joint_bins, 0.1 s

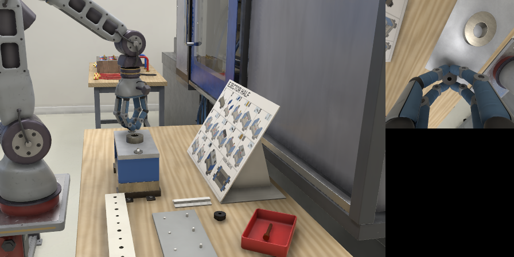R joints -16 -8 132 0 56 165, 610 89 1000, 0 0 -100, -85 -52 0, 0, tips 19 -7 145, 18 7 145, -18 7 145, -18 -8 146. Torso joints 322. Base. Camera 504 -1166 1353, 23 93 -28, 97 -23 2

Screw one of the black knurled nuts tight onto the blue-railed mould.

128 128 128 128 128 128 14 128 122 130 128 136 130 128 137 130 128 120 130 128 128 128 128
